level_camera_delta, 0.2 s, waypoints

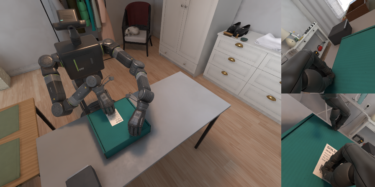R -192 695 539, 13 99 -3, 55 -10 -83, 0, tips 15 43 123, 21 51 126, 4 50 124, -12 51 122, -27 53 109. L -58 693 381, -13 95 -28, 39 31 87, 0, tips 13 -47 122, 22 -52 126, 4 -51 125, -13 -51 122, -28 -52 110. Base. Camera 782, -1 71 71, 100 1 0

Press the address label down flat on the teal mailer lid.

R495505508501500501501t502508497i499493498m500499500r500501500l500500500 L499507500501500500500t502493498i499507498m501503498r500500500l500500500 B500500500
